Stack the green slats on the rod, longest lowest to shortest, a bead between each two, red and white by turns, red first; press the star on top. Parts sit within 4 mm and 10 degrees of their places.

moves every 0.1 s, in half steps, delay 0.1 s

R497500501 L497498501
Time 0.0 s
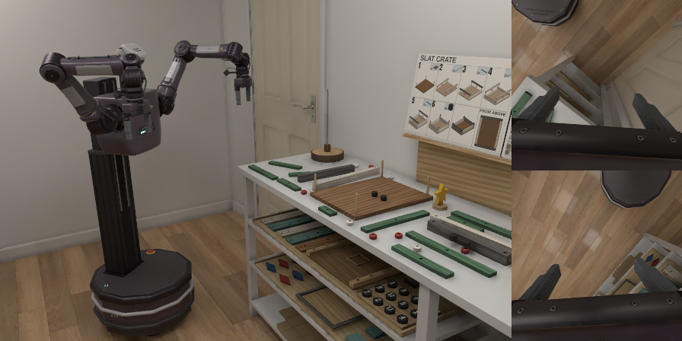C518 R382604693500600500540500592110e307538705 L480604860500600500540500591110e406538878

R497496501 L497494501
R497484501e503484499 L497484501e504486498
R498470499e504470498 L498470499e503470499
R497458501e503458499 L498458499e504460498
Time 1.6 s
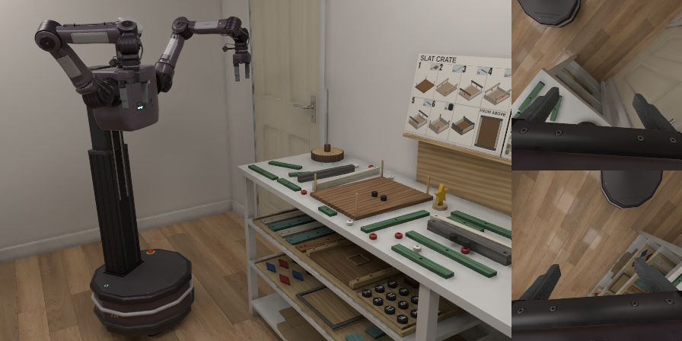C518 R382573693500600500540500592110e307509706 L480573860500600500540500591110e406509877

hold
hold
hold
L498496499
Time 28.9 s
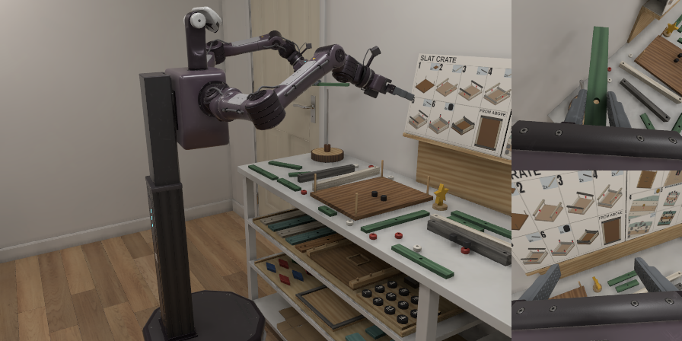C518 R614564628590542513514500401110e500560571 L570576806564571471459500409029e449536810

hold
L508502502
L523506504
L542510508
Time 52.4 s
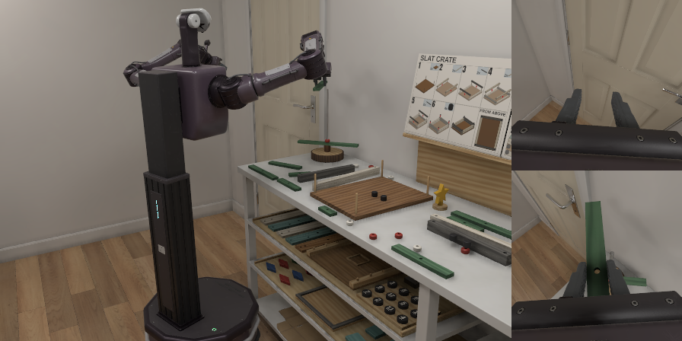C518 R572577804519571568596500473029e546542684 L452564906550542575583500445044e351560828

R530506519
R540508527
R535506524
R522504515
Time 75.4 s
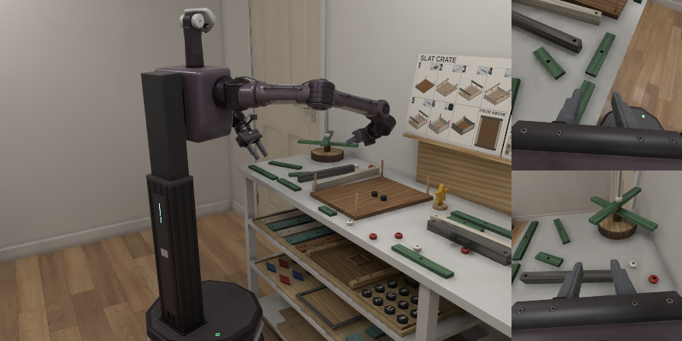C518 R596629734459549577589500546040e549565652 L501644741551571451431500428044e424562832

B488464501
B487460500
B486456500
B485452500
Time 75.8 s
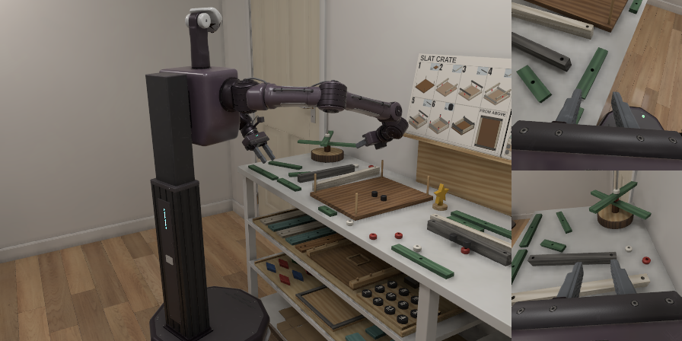C518 R604629719459549577589500547040e557565638 L508644726551571451431500428044e431562817

B484450500
B483447500
B482445501
B481443501
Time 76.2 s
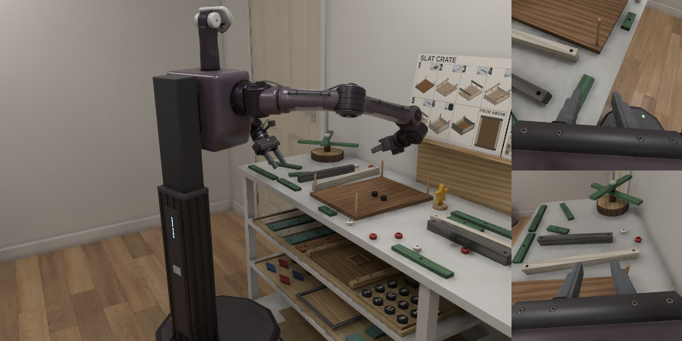C518 R614629697459549577588500547040e567565617 L519644705551571451431500427044e441562796

B481441500
B481440500
B481439500
B480438500
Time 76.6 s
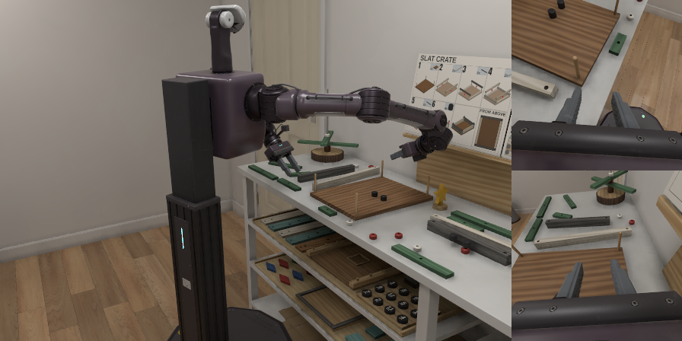C518 R627629673459549577588500547040e579565593 L532644680551571452431500427044e453562772

B480438501
B480438501
B480440500
B480441500
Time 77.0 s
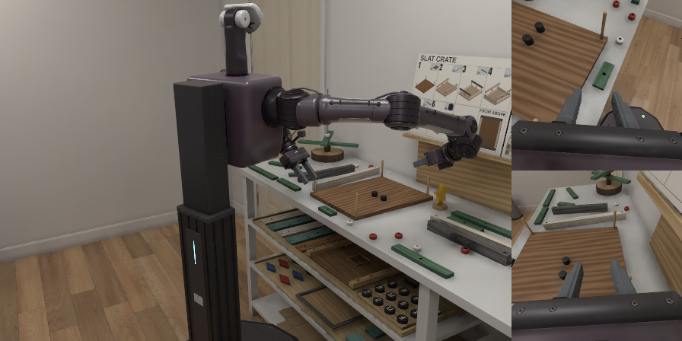C518 R640629647459549577588500547040e593565568 L544644654551571452431500427044e466562746

B481442500
B482443501
B483445501
B484448500
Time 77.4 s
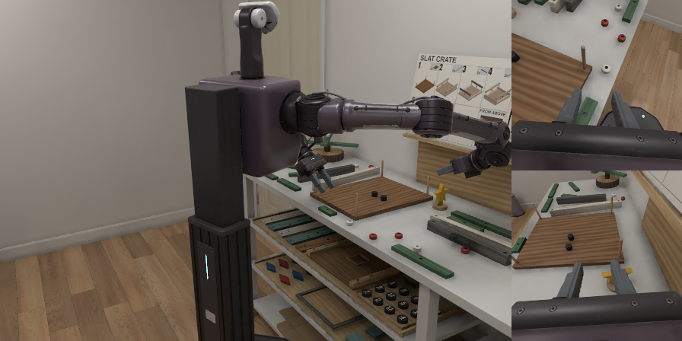C518 R652629624459549577588500547040e605565543 L556644631552571452432500427044e478562722

B484451500
B485455500
B486458500
B488461500
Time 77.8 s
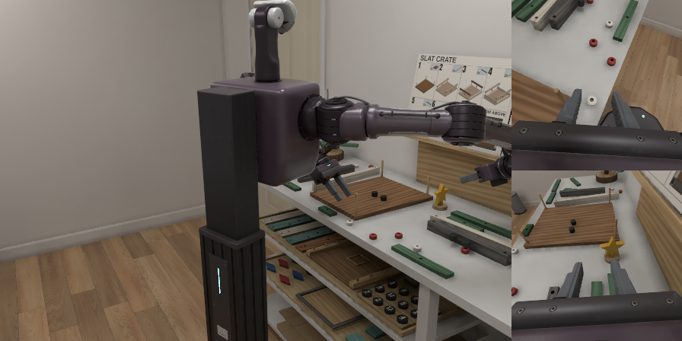C518 R662629604459549577588500547040e615565523 L566644611551571452431500427044e488562702

B489465501
B490470500
B491474500
B493478500
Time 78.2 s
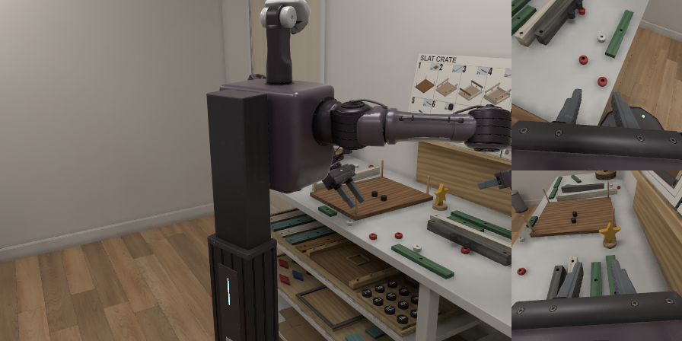C518 R669629590459549577588500547040e623565508 L574644597551571452432500427044e495562687

B495483500
B496488500
B498493500
hold
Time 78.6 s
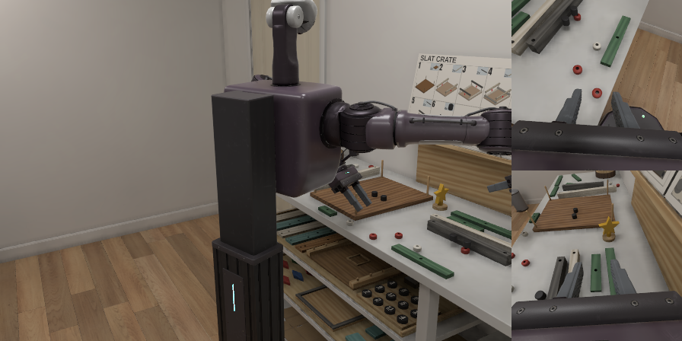C518 R672629584459549577588500547040e626565501 L577644591552571452432500427044e499562680

hold
hold
hold
hold
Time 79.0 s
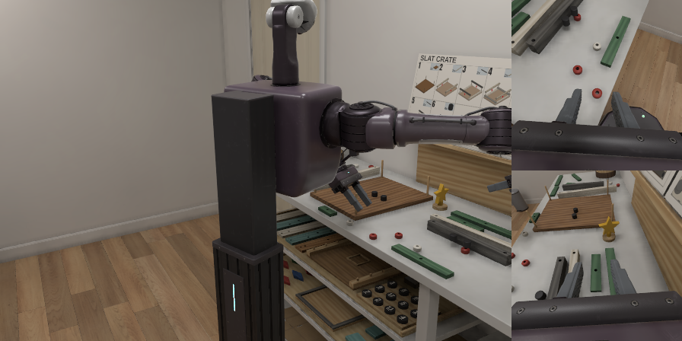C518 R672629584459549577588500547040e627565500 L577644591552571452432500427044e499562679

R498510496
R497526498
R497550498
R498572495
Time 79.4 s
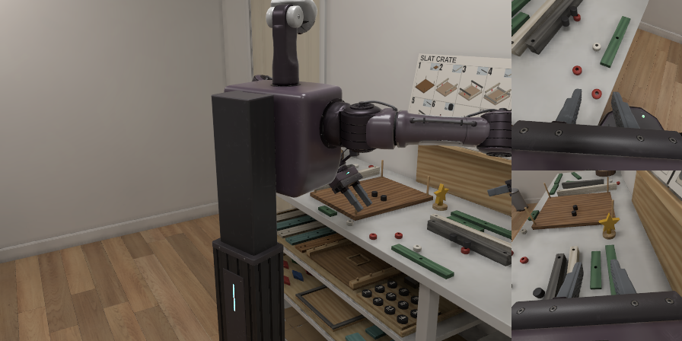C518 R672633583459549577588500547040e627566501 L577644591552571452432500427044e500562679

R499582493
R499578493
R498558495
R498536496
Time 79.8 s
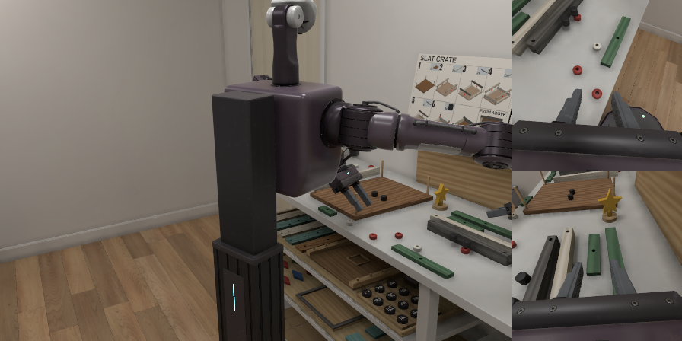C518 R673651582458549577588500547040e628574506 L577644591552571452432500427044e500562679

R497514498
R497500498500502500500
R497496501
R497498501
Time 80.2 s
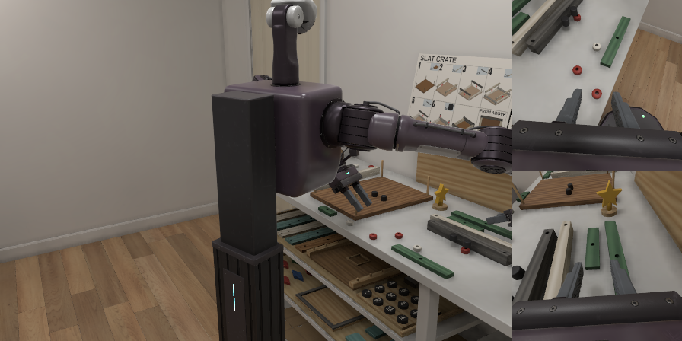C518 R673654581459548577588500547040e628577507 L577644591552571452432500427044e500562679

L498500499
R498502512 L502510497
R500508528 L506524490
R506516550 L514544480
R509522565 L522562473500502500500
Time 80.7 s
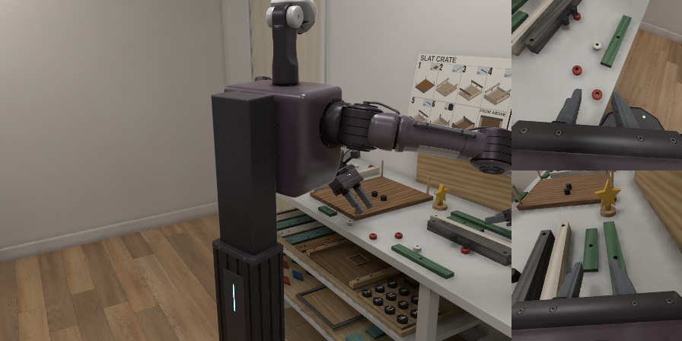C518 R673655584459548577588500547040e629578510 L578647589552571452432500427044e502565679

R507528564 L522568473
R505530549 L516564479
R500528528501500498500 L507548488
R495524509 L498532495
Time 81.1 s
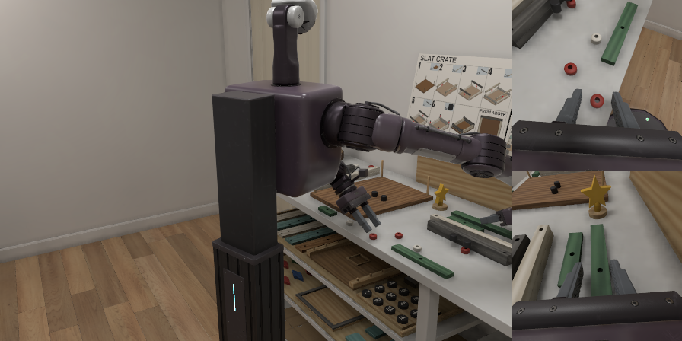C518 R676662597459548577588501547040e629586524 L583661584551571451431500428044e511575674

R494512499 L497516498
R497502498
R497498498
R496498500500500500460 L497498501500500500460
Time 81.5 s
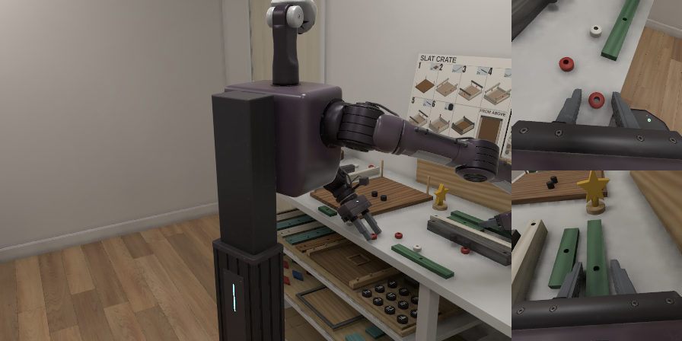C518 R676665598459548577588500547040e628589528 L583666583551571451431500428044e512579673

L497498501500500500460
L497498501500500500460
hold
hold
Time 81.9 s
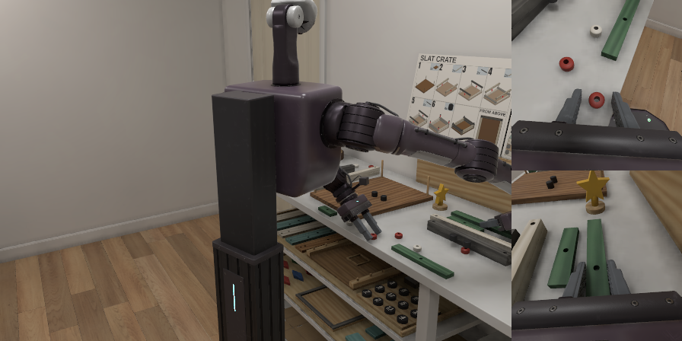C518 R676666599459548577588500547030e628589528 L583666584551571451431500428044e512579673

L498500499500500500470
hold
hold
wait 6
R494494499
